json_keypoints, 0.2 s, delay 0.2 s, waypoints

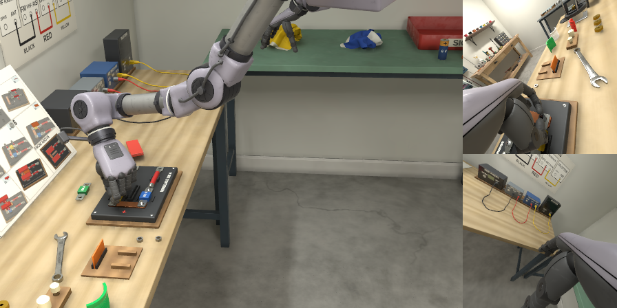R 408 -474 183, 0 0 -100, 100 0 0, 96, tips 15 -12 123, 26 105 124, 5 106 125, -16 106 122, -40 102 103. L 421 377 37, 0 0 -100, 91 -41 0, 2, tips 15 -34 108, 22 -56 109, 5 -44 63, -12 -43 56, -28 -40 51. Base. Camera -372 1160 704, 46 -76 -46, -86 -50 -3
{"right": {"points": [407.7, -474.0, 303.2, 349.7, -474.0, 183.2, 465.7, -474.0, 183.2], "thumb": [15.0, -12.1, 123.1], "index": [25.9, 105.4, 124.4], "middle": [5.0, 106.3, 125.3], "ring": [-16.1, 106.2, 121.7], "little": [-39.7, 102.0, 103.2]}, "left": {"points": [421.3, 377.3, 157.1, 431.2, 372.6, 37.1, 411.5, 381.4, 37.1], "thumb": [15.2, -33.6, 108.2], "index": [21.7, -55.7, 109.4], "middle": [5.0, -44.4, 62.8], "ring": [-11.7, -42.5, 55.9], "little": [-27.7, -39.9, 51.5]}, "base": [0.0, 0.0, 0.000]}

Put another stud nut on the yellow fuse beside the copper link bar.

{"right": {"points": [407.8, -474.0, 302.4, 349.8, -474.0, 182.4, 465.8, -474.0, 182.4]}, "left": {"points": [420.5, 379.2, 155.1, 427.5, 371.7, 35.1, 413.7, 386.1, 35.0], "thumb": [16.2, -41.6, 105.2], "index": [20.6, -47.7, 105.4], "middle": [5.0, -44.5, 62.8], "ring": [-11.6, -42.6, 55.8], "little": [-27.5, -40.0, 51.4]}, "base": [0.1, 0.0, 0.000]}
